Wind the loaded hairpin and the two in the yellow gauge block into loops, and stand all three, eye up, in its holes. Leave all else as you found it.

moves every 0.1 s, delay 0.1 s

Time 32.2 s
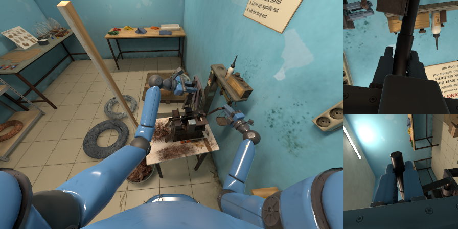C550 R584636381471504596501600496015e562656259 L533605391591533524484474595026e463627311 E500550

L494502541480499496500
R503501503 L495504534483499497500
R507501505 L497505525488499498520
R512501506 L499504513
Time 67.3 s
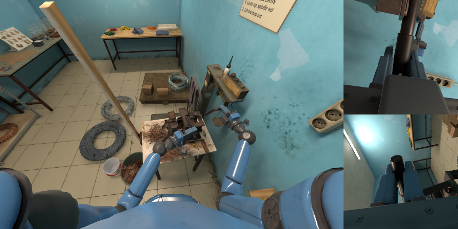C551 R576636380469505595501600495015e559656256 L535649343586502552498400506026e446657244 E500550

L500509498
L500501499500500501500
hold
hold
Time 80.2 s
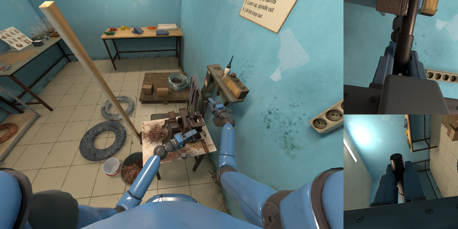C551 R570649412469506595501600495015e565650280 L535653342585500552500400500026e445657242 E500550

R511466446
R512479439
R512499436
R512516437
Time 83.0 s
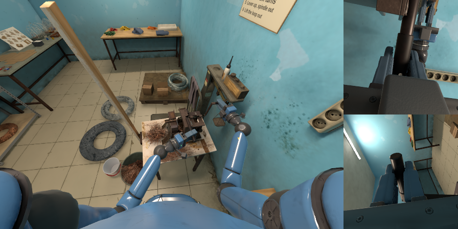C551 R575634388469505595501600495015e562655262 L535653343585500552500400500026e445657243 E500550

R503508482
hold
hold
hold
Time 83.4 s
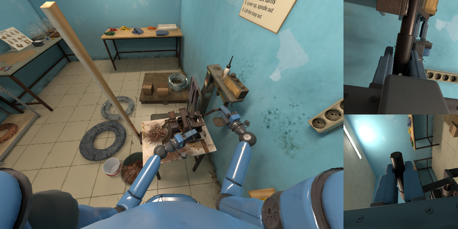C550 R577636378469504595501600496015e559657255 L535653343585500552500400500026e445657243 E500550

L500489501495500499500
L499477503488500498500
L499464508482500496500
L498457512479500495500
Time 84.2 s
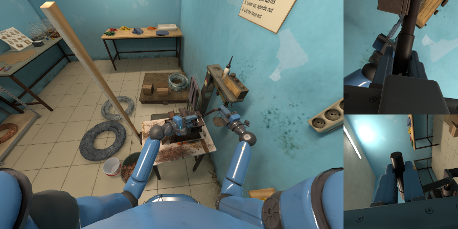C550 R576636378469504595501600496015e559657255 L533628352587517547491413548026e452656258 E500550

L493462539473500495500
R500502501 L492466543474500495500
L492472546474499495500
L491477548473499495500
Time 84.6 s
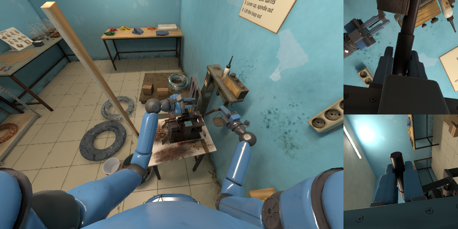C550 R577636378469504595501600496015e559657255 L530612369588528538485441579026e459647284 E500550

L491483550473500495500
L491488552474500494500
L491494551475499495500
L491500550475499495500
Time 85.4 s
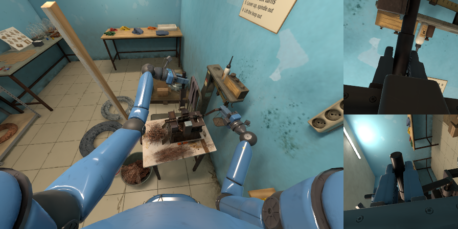C550 R578636379469505595501600495015e560656256 L522605407593534514482510598026e458612323 E500550

R515501505 L500502503500499500500
R516501505
R514501505 L497500501
R511501504 L491497500
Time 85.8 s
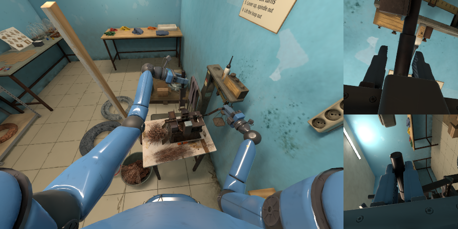C550 R583636380469505595501600495015e562656259 L522606408593534514481512597046e457610324 E500550

R507501503500500500535 L482497496
L471499490501500502500
L467508481503501505500
L468521471504501508500
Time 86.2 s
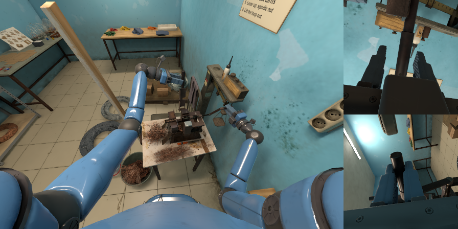C550 R586636381468505595501600495016e563656260 L512605404592536515480510598046e453613323 E500550

L472533464504501509486
L473538461504501511500
R501499498 L474540461503500512500
R502499495 L474543464501500512500
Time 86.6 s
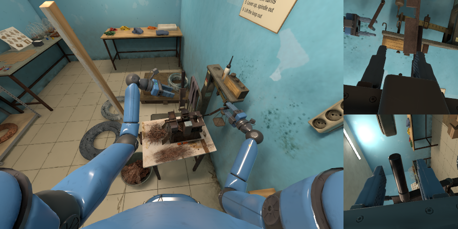C551 R586636381468505595501600495050e563655260 L499619389586548517480501598044e448629311 E500550

R503500490 L474546466500500511500
R505499485 L474548469499500511500
R507498480 L475549471498500512500
R507499476 L477547474497501511500
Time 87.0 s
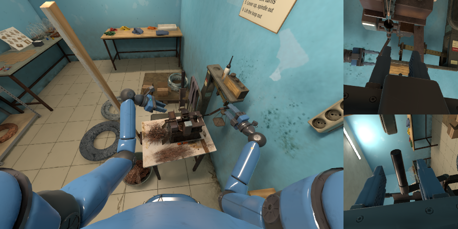C551 R588636376469505595501600495050e562656258 L488639375576562518479498598032e445641296 E500550

R507499478 L481539479496501509500
R505499485 L487527486497501506500
R502499492 L493515493498500504500
L498506497
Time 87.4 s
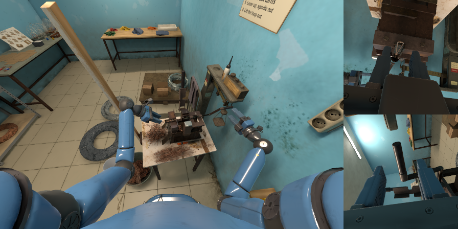C550 R590635368469505595501600495050e560657254 L481654367569571514480500598032e444647287 E500550

hold
hold
hold
L501501500
L502503501500500501500
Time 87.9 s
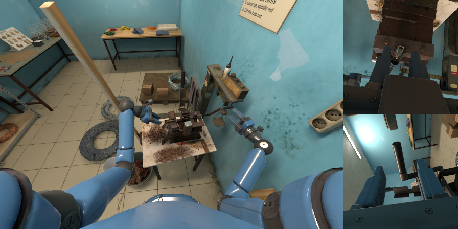C551 R590635367469505595501600495050e560657253 L480655366568572514480500598032e444647286 E500550

L504506501500500502500
L506508501499501502500
L507511502499501503500
L507511503500500504474
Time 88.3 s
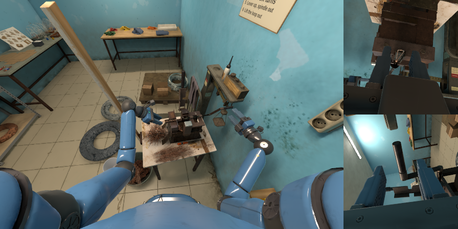C550 R590635367469505595501600495050e560657253 L482658366567574513481500598032e445647286 E500550

L506509501500500503500
L504506500
hold
L500501500
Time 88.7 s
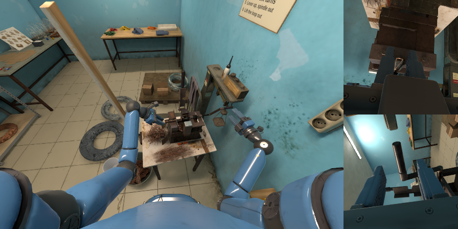C551 R590635367469505595501600495050e560657253 L485662367563576512481500598015e447647286 E500550

hold
hold
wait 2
R498501500 L500496500
R494502499 L499491498500500498500
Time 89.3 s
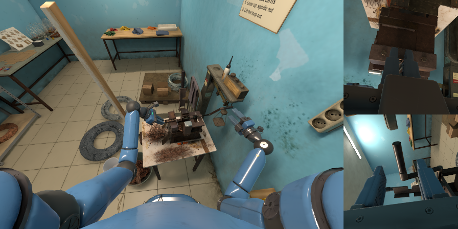C550 R590635367469505595501600495050e560657253 L485662367564576512481500598011e447647286 E500550

R489504497499500500500 L499484492501500496500
R483506496498500500500 L498481483502500495500
R477508494498499500500 L496482473503501496500
R471510493497498500500 L495488466505503498500
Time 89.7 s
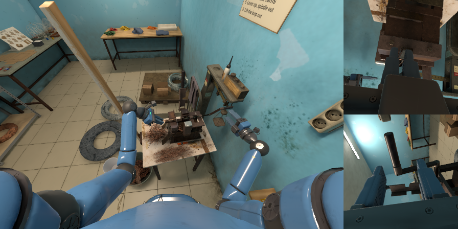C551 R584638366468507595501600493050e557657250 L484655362568572514481499598011e446648284 E500550

R467512492497498499500 L494494469511506501500
R464513491497497499500 L493500476516510505500
R463513490496497499500 L492505484521513510500
R463513489496497499500 L491508489524516513500
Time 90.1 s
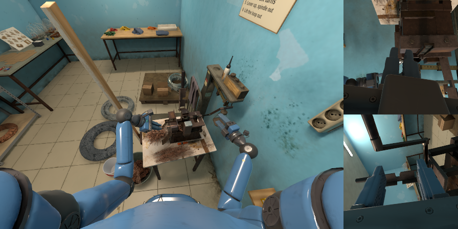C550 R569643363465512593502599488050e552657242 L481653350566572521493479597011e445653272 E500550

R464513487497496499500 L491509490525517515500
R464512485496496499500 L490510490524518516500
R465511482496496498500 L490510490523519517500
R465511481497496498500 L490509490521519518500
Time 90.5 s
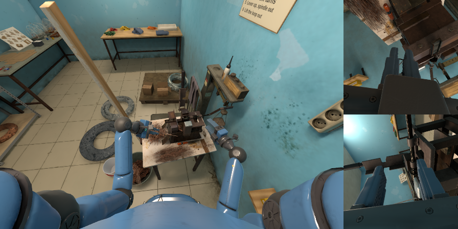C551 R553649356461518590505598482050e548656232 L477657346556577532526447581011e446656261 E500550

R466511480497496498500 L490509490520520519500
R467509480497495498500 L490509490519521520500
R472508482498495498500 L490509490518521520500
R478507485498496498500 L490509490517522521500
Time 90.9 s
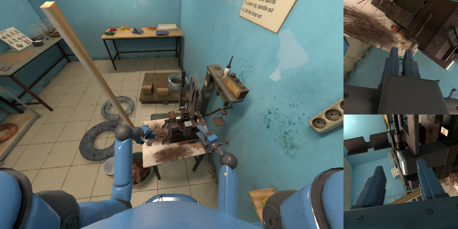C550 R539653348456523587510597479050e549653221 L473661341544580541563441549011e446657251 E500550

R484504489499497499500 L490509490515523522500
R490502494500498499500 L490509489514523523500
R496501497 L490509489513524523500
R499500499 L491509490512524523500
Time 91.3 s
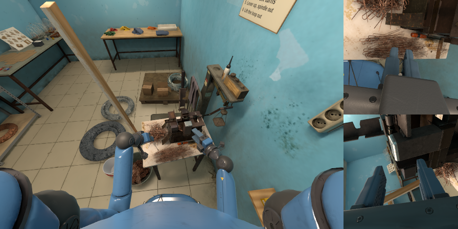C550 R532655344453525585513597478050e550652215 L468666336531583546591460510011e446657242 E500550

L491509490510524523500
L491508490508523522500
L493506493506517516500
L496504496504510510500
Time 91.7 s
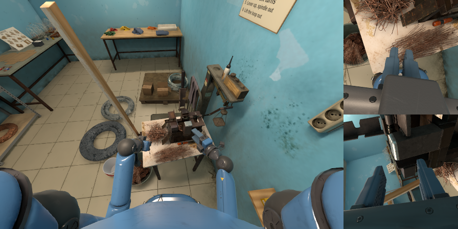C550 R532655343453525585513597478050e550652215 L464669332520585549596493473011e445656234 E500550

L498502498502505505500
hold
hold
R500500500 L500499500
hold
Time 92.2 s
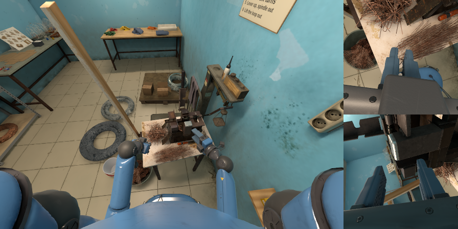C550 R532655343453525585513597478050e550652215 L463670331518585550594500467011e445656231 E500550

hold
B500500498
B500500493
B499500486
B499499478
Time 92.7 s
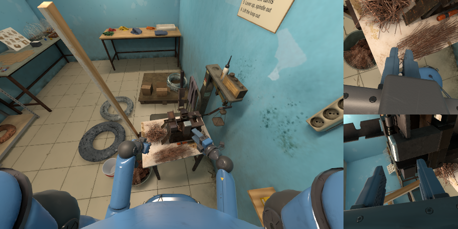C550 R533655343453525585513597478050e551652215 L463670331518585550594500467011e445656231 E500550

B499499471
B499499464
B498499458
B498499451
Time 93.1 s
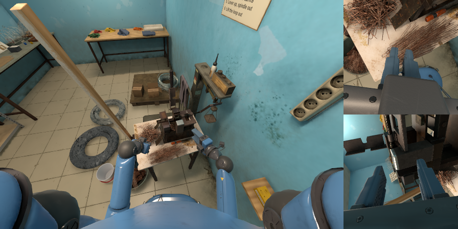C550 R532655343453525585513597478050e550652216 L463670331518585550594500467011e445656230 E500550

B498499445
B497499439
B497499435
B497499430
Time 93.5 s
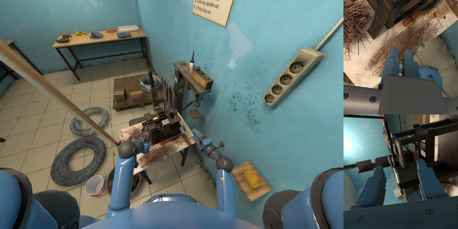C551 R533655343453525585513597478050e551652216 L463670331518585550594500467011e445656230 E500550

B497499427
B497499424
B497499421
B497498419
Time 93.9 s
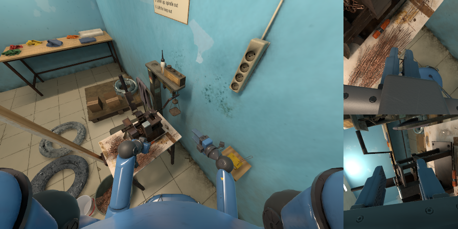C550 R532655343453525585513597478050e551652217 L463670331518585550594500467011e445656229 E500550

B496498418
B496498417
B497499418
B497499419
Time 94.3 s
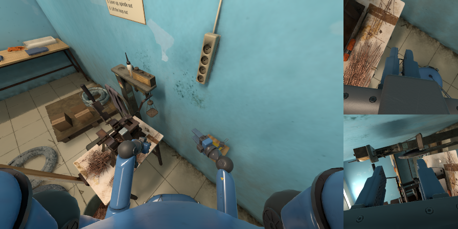C551 R532655343453525585513597478050e550652217 L463670331518585550594500467011e444656229 E500550

B497499420
B497499423
B497499426
B497498429
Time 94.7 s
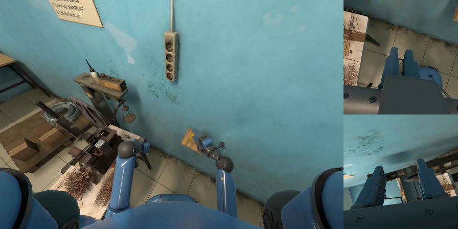C551 R532655343453525585513597478050e551652217 L463670331518585550594500467011e445656230 E500550

B497498433
B497499438
B497499444
B498499450
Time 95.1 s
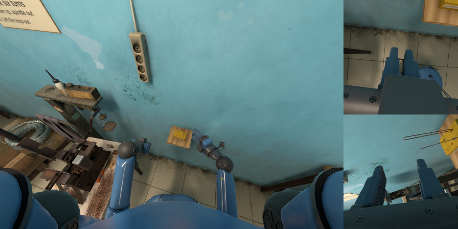C551 R532655343453525585513597478050e550652216 L463670331517585550594500467011e444656230 E500550

B499499456
B499500462
B499499469
B499499476
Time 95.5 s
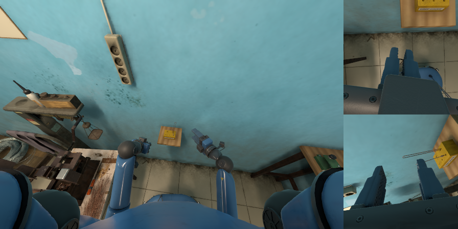C550 R532655343453525585513597478050e550652216 L463670331518585550594500467011e445656230 E500550

B499500483
B499500491
hold
hold
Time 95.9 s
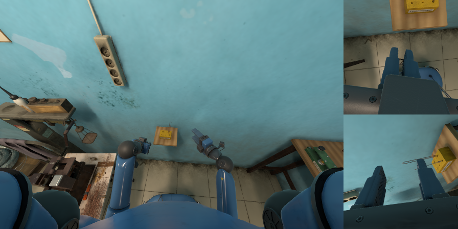C550 R532655343453525585513597478050e550652215 L463670332517585550594500467011e445656231 E500550

hold
hold
hold
hold
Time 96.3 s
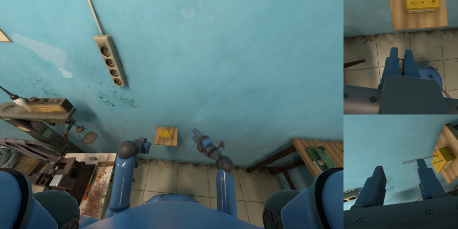C551 R532655343453525585513597478050e550652215 L463670331518585550594500467011e445656231 E500550

L503498504502501499500
L508496510503502499500
L515493520506504498500
L521489529509505496500
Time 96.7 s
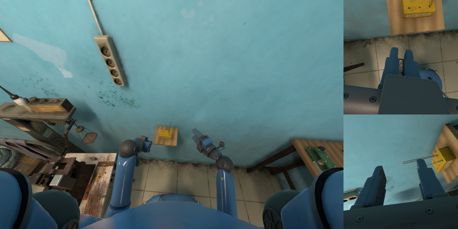C550 R532655344453525585513597478050e551652215 L466669335520583553594500465011e445656233 E500550

L528486538512507494500
L532484543513507493500
L532485544512507493500
L530489541511506494500
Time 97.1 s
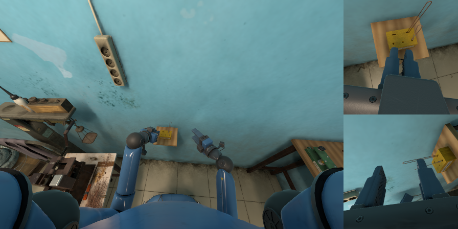C550 R532655343453525585513597478050e550652215 L478663352532570563590499456011e446657242 E500550

L523497532508503496500
L517505523504502498500
L510508514502501499500
L505506508
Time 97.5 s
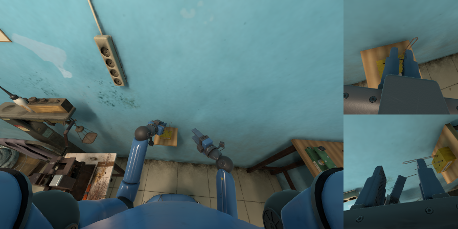C551 R532655343453525585513597478050e550652215 L487663365539563568587499451011e448657252 E500550

L502503503
hold
hold
hold
L500503499
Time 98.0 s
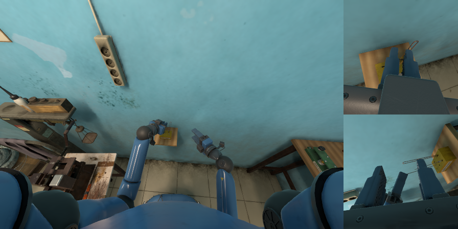C550 R532655343453525585513597478050e550652215 L488664366539562568587499451011e448657254 E500550

L500506498499500501500
L500511498
L500514499
L500515500
